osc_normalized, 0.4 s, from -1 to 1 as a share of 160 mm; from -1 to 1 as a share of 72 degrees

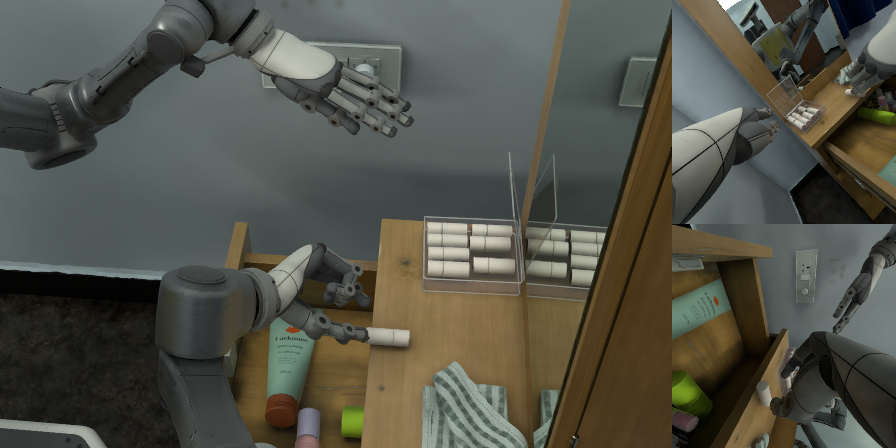R 539 202 672, 79 1 -61, -1 100 0, 19, tips 15 26 134, 16 76 135, 7 47 80, -11 44 72. L 474 452 722, 24 -6 -97, -94 24 -24, 38, tips 30 -105 101, 28 -152 108, 5 -166 110, -19 -156 105. Camera 594 -451 1547, -8 67 -74, 99 10 -2

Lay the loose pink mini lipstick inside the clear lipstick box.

[0.074, -0.003, -0.166, -0.002, 0.003, 0.010, 0.63, 0.000, 0.000, 0.000, 0.000, 0.000, 0.000, 0.000, 0.000, 0.000, 0.000, 0.000, 0.000, 0.000, 0.000, 0.000, 0.000, 0.000, 0.000, 0.25, 0.000, 0.000, 0.000, 0.000, 0.000, 0.000, 0.000, 0.000, 0.000, 0.000, 0.000, 0.000]
